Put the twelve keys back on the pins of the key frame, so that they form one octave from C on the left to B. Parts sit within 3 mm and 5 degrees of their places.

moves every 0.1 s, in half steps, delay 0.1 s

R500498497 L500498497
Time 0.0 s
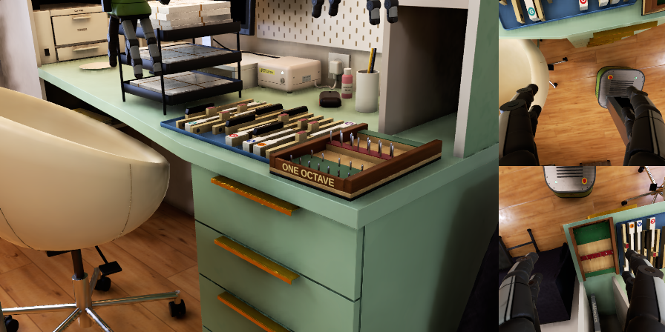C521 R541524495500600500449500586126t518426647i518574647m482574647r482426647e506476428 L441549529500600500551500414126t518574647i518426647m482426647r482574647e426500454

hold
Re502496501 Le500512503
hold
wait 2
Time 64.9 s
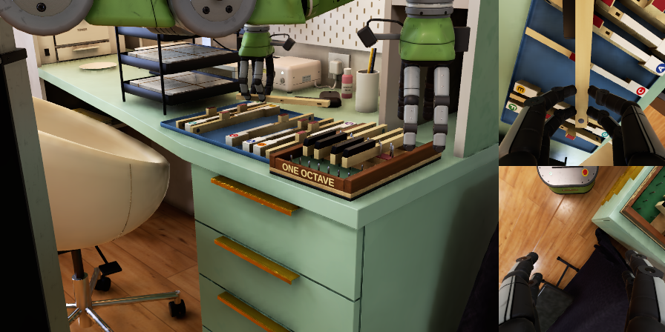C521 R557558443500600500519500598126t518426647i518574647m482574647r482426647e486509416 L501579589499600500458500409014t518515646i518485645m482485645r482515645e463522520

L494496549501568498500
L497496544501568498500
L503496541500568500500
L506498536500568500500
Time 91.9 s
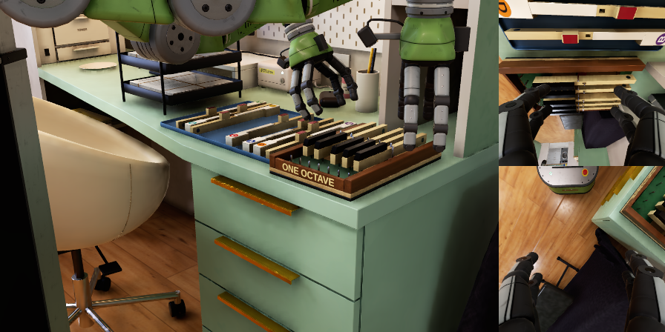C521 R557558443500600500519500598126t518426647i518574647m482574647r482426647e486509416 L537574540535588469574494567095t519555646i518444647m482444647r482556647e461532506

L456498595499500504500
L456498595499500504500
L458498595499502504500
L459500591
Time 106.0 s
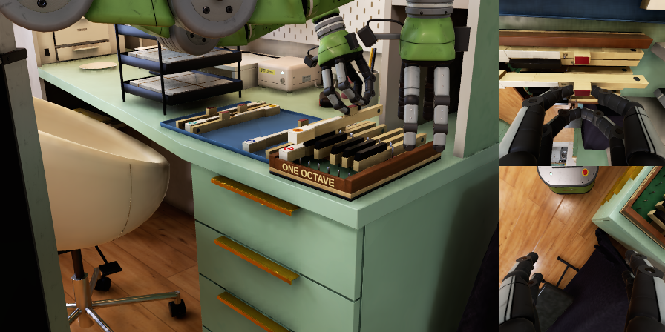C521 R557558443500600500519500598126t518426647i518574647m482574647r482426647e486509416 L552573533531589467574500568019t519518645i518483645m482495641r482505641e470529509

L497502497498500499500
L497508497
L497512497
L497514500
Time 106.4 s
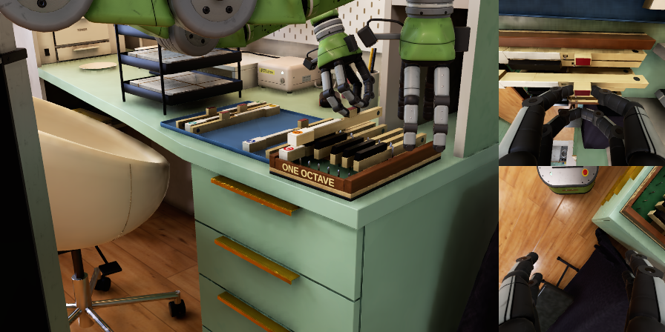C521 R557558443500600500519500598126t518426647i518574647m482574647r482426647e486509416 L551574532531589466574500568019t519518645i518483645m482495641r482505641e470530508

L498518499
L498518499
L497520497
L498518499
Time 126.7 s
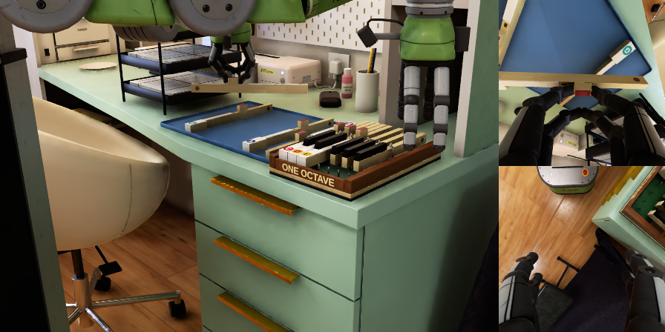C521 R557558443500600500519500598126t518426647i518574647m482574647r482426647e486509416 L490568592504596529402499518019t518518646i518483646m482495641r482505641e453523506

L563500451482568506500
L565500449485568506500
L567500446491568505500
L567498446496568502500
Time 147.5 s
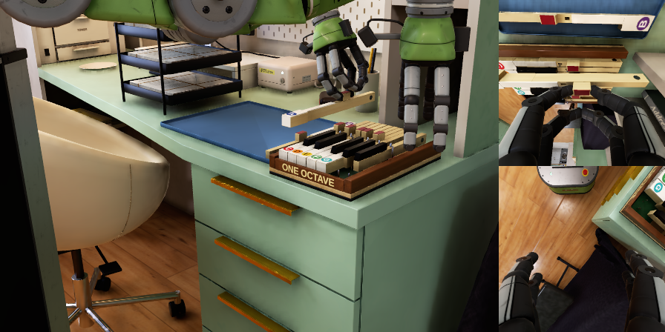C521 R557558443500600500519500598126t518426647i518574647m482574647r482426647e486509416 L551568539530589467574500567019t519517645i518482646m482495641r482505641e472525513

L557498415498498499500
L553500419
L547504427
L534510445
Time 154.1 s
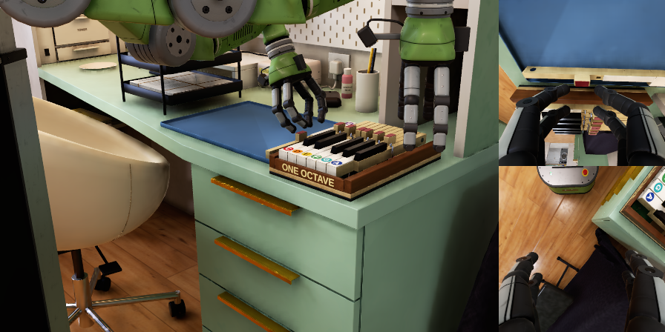C521 R557558443500600500519500598126t518426647i518574647m482574647r482426647e486509416 L527586545531589467573500568036t519526646i518474647m482474646r482526646e458534506

L497516497
L498508499
L498504499
L498500499
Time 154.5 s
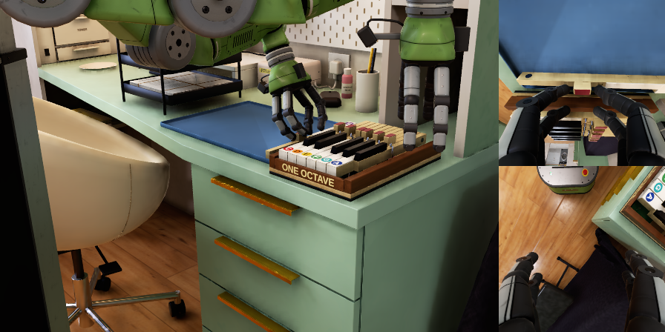C521 R557558443500600500519500598126t518426647i518574647m482574647r482426647e486509416 L527590545531589467573500568036t519526646i518474647m482474646r482527646e458535506

hold
hold
Lt500498500i500503500m500502500r500498500
Lt500492500i500509500m500508500r500492500
Lt500497500i500502499m500502500r500497500
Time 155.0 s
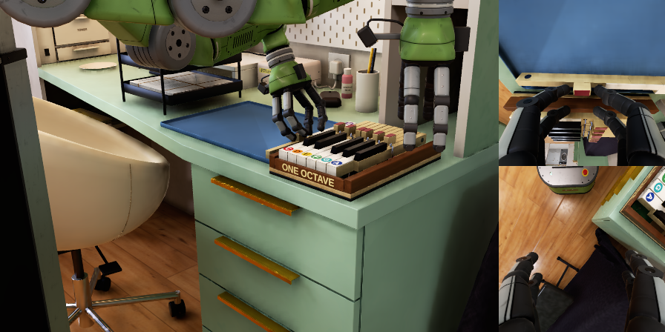C521 R557558443500600500519500598126t518426647i518574647m482574647r482426647e486509416 L527590545531589467573500568033t519525646i518475647m482475646r482526646e458535506

Lt500492498i500512496m500511497r500488497
Lt500483493i500526489m500525490r500475490
Lt500474488i500537481m500537481r500464481
L498496499t500473487i500536480r500471483
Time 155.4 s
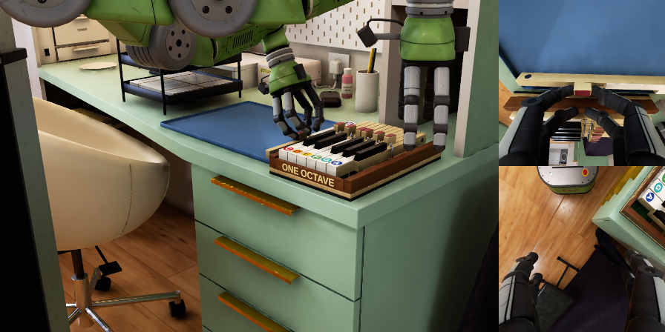C521 R557558443500600500519500598126t518426647i518574647m482574647r482426647e486509416 L527590545531589467573500568020t519519646i518483645m482493641r482507641e458535506

L498490499t500472486i500537480m500522487r500478487
L498484499
L496476499
L497468497t499473487
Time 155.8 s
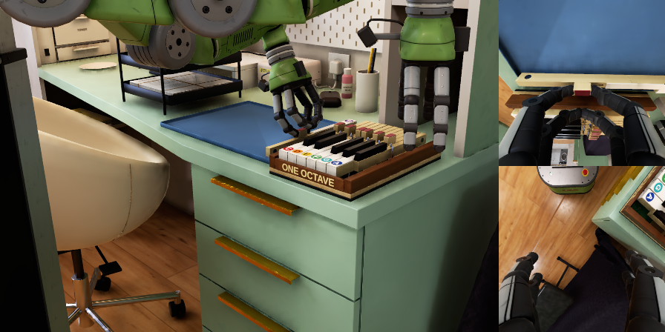C521 R557558443500600500519500598126t518426647i518574647m482574647r482426647e486509416 L527588545531589467573500568019t519518646i518483645m482495640r482505640e458535506

L498460499
L498456499
L498454499
L498456499
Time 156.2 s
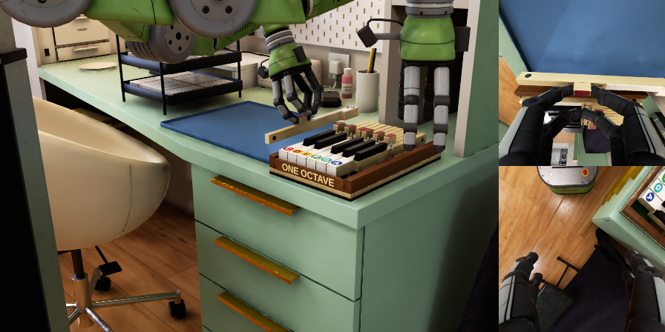C521 R557558443500600500519500598126t518426647i518574647m482574647r482426647e486509416 L527580545531589467573500568019t518518646i518483646m482495640r482505641e458532506

L498466499
L498474499
L501472493
L507464485498494499500
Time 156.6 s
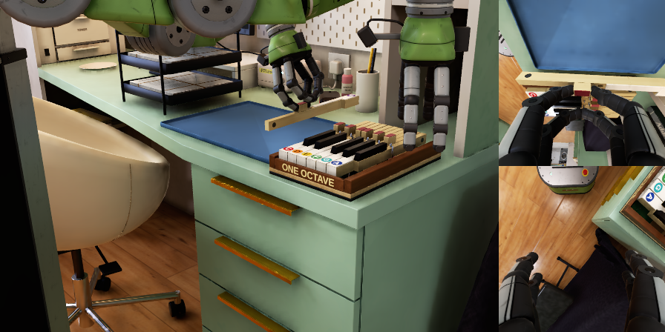C521 R557558443500600500519500598126t518426647i518574647m482574647r482426647e486509416 L527573545531589467573500568019t518518646i518482646m482495640r482505641e459529507

L520470472500476500500
L532480461502454504500
L540490455505442507500
L543494457505438509500
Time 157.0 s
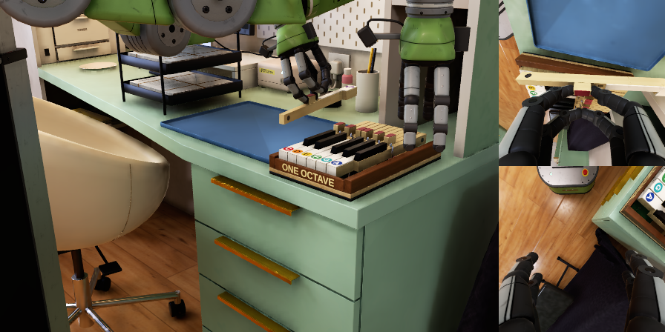C521 R557558443500600500519500598126t518426647i518574647m482574647r482426647e486509416 L532568539536590476556500583019t518518646i518482646m482495640r482505641e457528502

L543498460505436512500
L542498465505436517500
L542498470503436518500
L543498473500436518500
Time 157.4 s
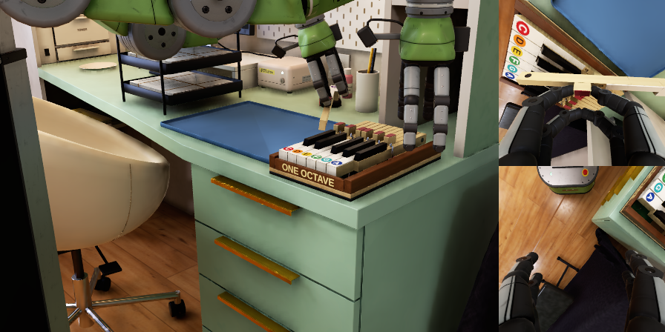C521 R557558443500600500519500598126t518426647i518574647m482574647r482426647e486509416 L542568532532595496512500599019t518518646i518482646m482495640r482505641e456529497

L539500475499436517500
L537498476497436516500
L536498481494434513500i499538479
L535498482494434511500
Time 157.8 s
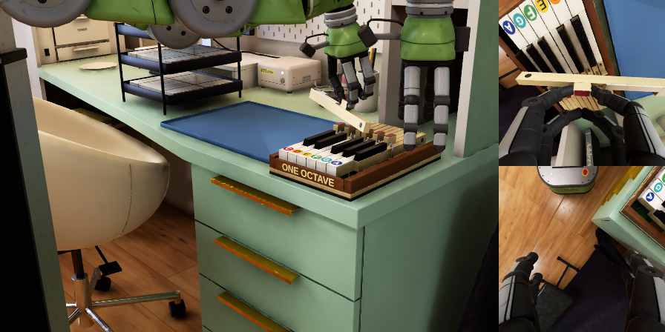C521 R557558443500600500519500598126t518426647i518574647m482574647r482426647e486509416 L550569527519598507466500594019t518518646i518482646m482495640r482505641e465524498

L533498485496434505500
L529498487499434502500i499538479
L527496489501434498500i499538479
L526496487505434497500i499538479
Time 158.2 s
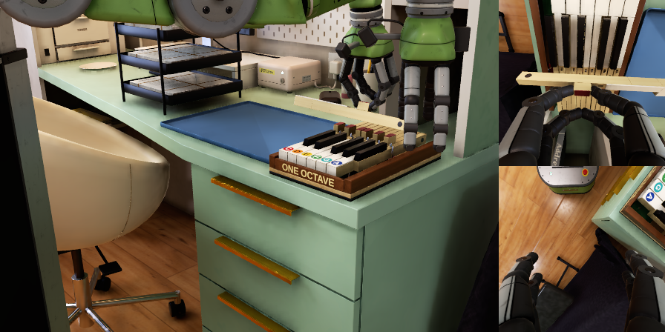C521 R557558443500600500519500598126t518426647i518574647m482574647r482426647e486509416 L557569525510599512426500567019t518518646i518482646m482495640r482505641e475519499

L523496488511434493500i499538479
L520496488514436493500t501474487i498538479
L517496488516436493500i498538478e534494487
L516496487519436495500i498538478
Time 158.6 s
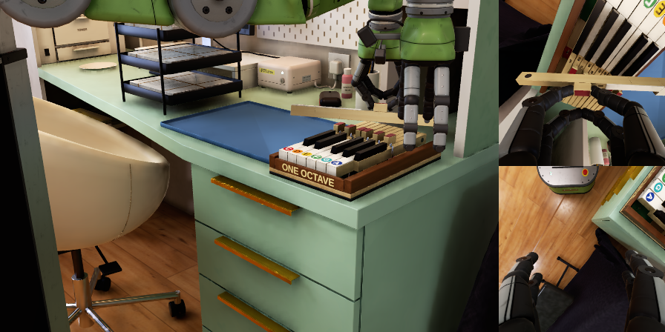C521 R557558443500600500519500598126t518426647i518574647m482574647r482426647e486509416 L562569523506597524403499526019t519518646i518483646m482495640r482505641e482516497

L514496486520436498500i498538479
L513494485518436500500i498538479
L512496482517436501500i498538478
L511498480516436503500i498538478e573462490
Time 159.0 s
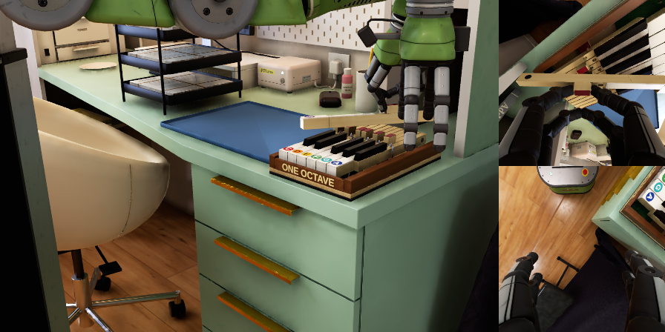C521 R557558443500600500519500598126t518426647i518574647m482574647r482426647e486510416 L565568521492593537402500479019t519518646i518483646m482495640r482505641e491512494

L509500479510438503500i498538478
L508504478506442502500i498538478
L505508481504454501500i498538478
L501514486503468500500i499538478
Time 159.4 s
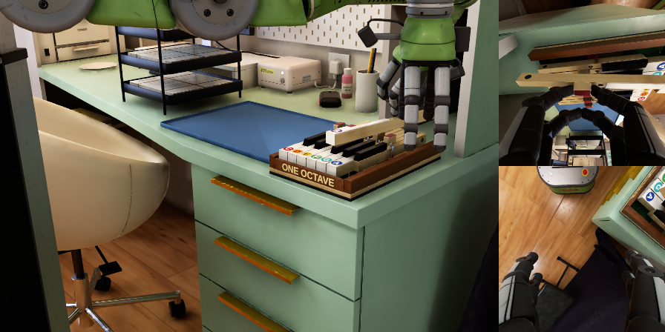C521 R557558443500600500519500598126t518426647i518574647m482574647r482426647e486510416 L567569517473589536420500440019t519518646i518483645m482495640r482505641e506503492

L499516492500484500500i499538478
L498514496i499538478
L496508499i499538478
Li499538478
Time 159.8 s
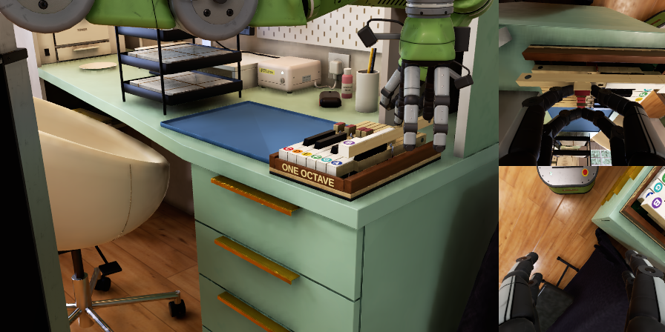C521 R557558443500600500519500598126t518426647i518574647m482574647r482426647e486510416 L568573515469589533427500432019t519518646i518483645m482495640r482505641e511500492

Li499538478
L498498499i499538478
Li499538478
Li499538478
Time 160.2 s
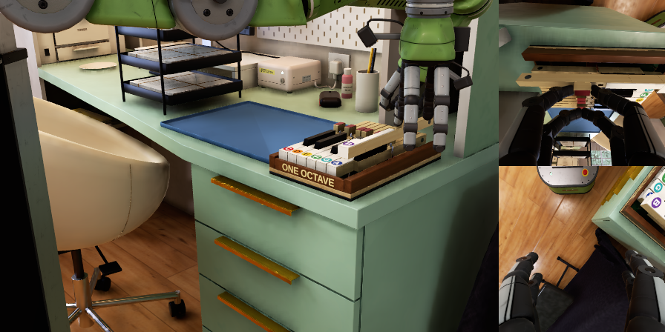C521 R557558443500600500519500598126t518426647i518574647m482574647r482426647e486510416 L568573515469589533427500432019t519518646i518483645m482495640r482505641e511501492

Li499538478
L497500497i499538478
L495506496503502500500e503512497
L495512496
L496516499
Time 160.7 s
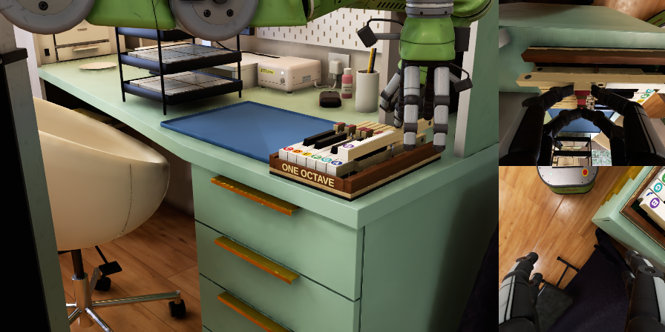C521 R557558443500600500519500598126t518426647i518574647m482574647r482426647e486510416 L568574515469589534426500433019t519518646i518483645m482495640r482505641e511501492

L497516500
L496518499
L497518497
L497520497
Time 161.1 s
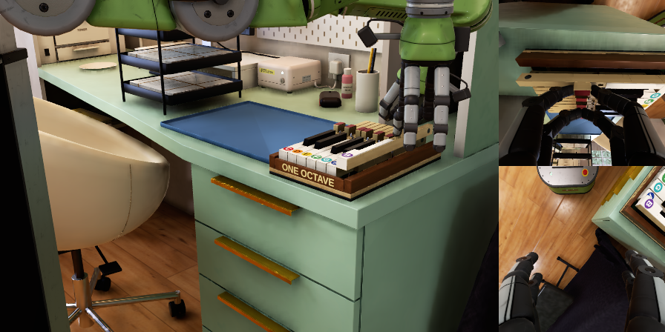C521 R557558443500600500519500598126t518426647i518574647m482574647r482426647e486510416 L568579515469588535426500433019t519518646i518483645m482495640r482505641e511504492

L498516499
L498512499
L498508499
L496506499
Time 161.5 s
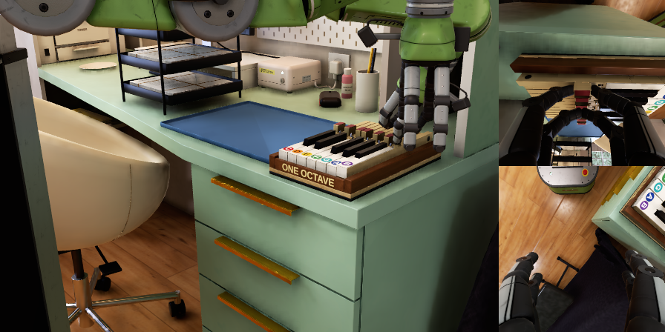C521 R557558443500600500519500598126t518426647i518574647m482574647r482426647e486510416 L568582515469589535426500433019t519518646i518483645m482495640r482505641e512505492

L496504499
hold
hold
Lt499480491i500530485m500517491r500483491
Lt500493498i500511497m500506498r500494498
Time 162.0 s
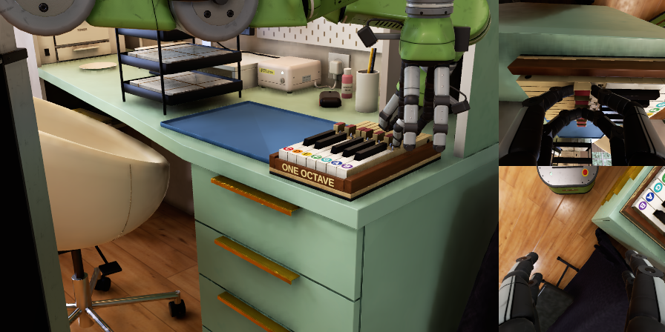C521 R557558443500600500519500598126t518426647i518574647m482574647r482426647e486510416 L568583515469589535426501433019t519518646i518483645m482495640r482505641e512506492

Lt500501500i500500501m500499500r500501500
Li500499500
Lt500501499i500498499m500499499r500501499
Lt500501499i500498499m500498499r500502499
Lt500502500m500498500r500502500
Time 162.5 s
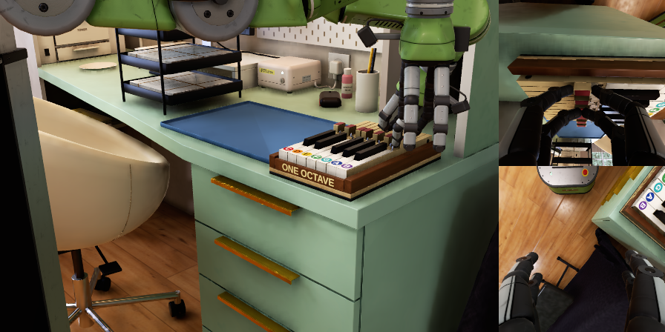C521 R557558443500600500519500598126t518426647i518574647m482574647r482426647e486510416 L568583515469589535426501433025t519521645i518480646m482493641r482508641e512506492

Li500499500m500499500r500501500
L497496497m500494502r500506502
L497490497m500494502
L496480499r500505502e500500500
L496466499m500495502r500505502e496504499
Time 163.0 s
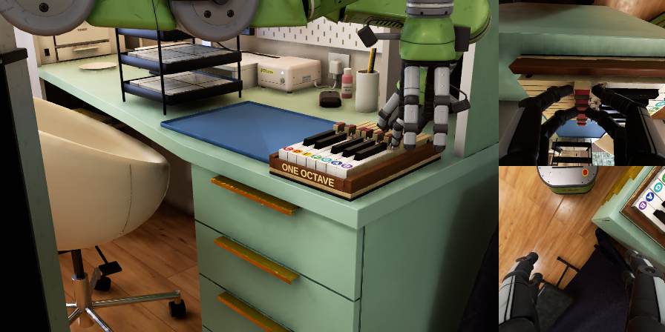C521 R557558443500600500519500598126t518426647i518574647m482574647r482426647e486510416 L568582515469589535426501433027t519522646i518479646m482487642r482513642e512506492

L496452499i500499501m500494503r500506503e493504499
L495430496m500493503r500507503e491498498
L491414492m500494502e490490497
L478410482i500499500r500504501
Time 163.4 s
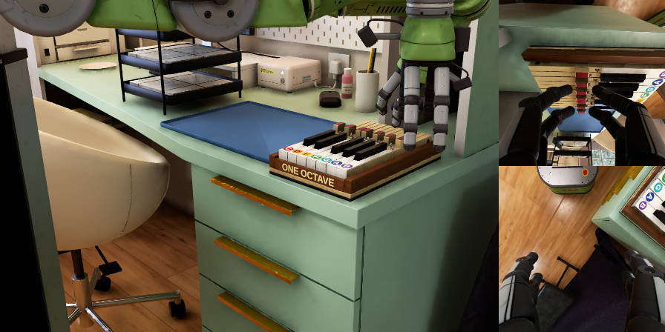C521 R557558443500600500519500598126t518426647i518574647m482574647r482426647e486510416 L567571515470589535426501433028t519522646i518478647m482480645r482520646e509507492

L467416471t499501501m500498501
L464434468500500503500e477474487
L469452472
L477470481
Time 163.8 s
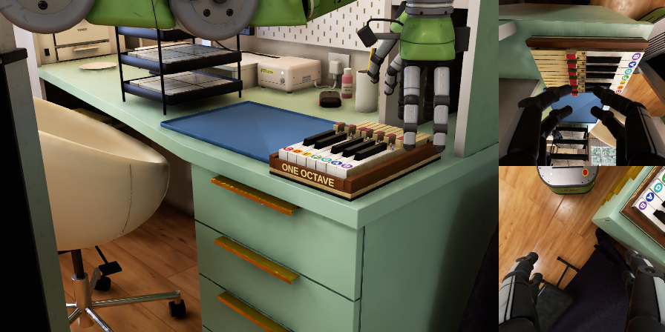C521 R557558443500600500519500598126t518426647i518574647m482574647r482426647e486510416 L562555510470589535426501433030t518523647i518477646m482477646r482522646e503501490

L485480487
L492490494
L495496496
hold
